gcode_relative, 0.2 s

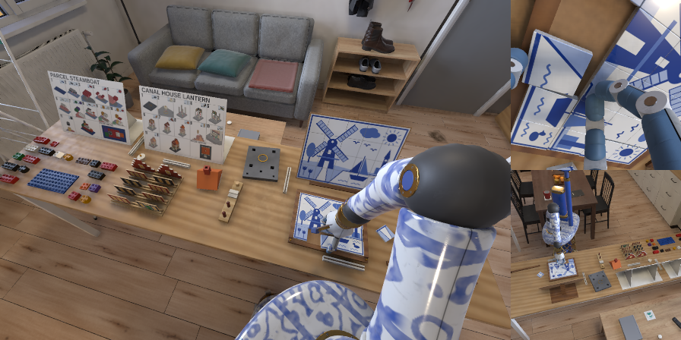R 384 198 40, 13 7 -99, 85 50 15, 42, tips 0 -73 146, 8 3 146, -5 2 146. Base. Head 45 54. Camera -8 203 789, 42 42 -81, 71 -71 0

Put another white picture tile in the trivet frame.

G91 G1 X5.5 Y3.4 Z0.3 A0.0 B0.0 C0.0 S37.2
M100 (thumb) 0.0 1.2 -0.1
